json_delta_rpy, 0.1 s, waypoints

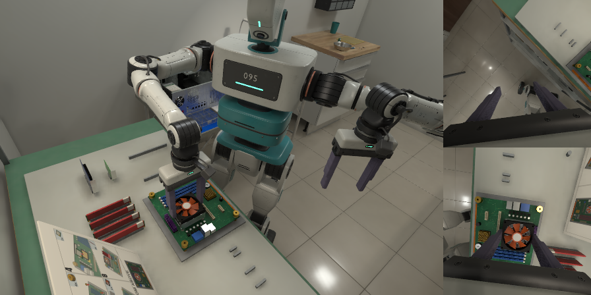R 511 -4 90, 1 1 -100, 91 -42 0, 79. L 297 368 199, 1 0 -100, 45 -89 0, 90. Base. Camera 908 279 703, -71 -33 -63, -48 88 7

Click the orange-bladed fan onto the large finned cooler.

{"right": {"position": {"x": -1.2, "y": -1.5, "z": -17.9}, "rotation": {"roll": -0.4, "pitch": 0.3, "yaw": -0.4}, "grip": 0.54}, "left": {"position": {"x": 2.1, "y": 0.2, "z": -0.8}, "rotation": {"roll": 0.0, "pitch": 0.2, "yaw": -0.2}}, "base": {"forward": 0.0, "left": 0.1, "turn_left": 0.0}}
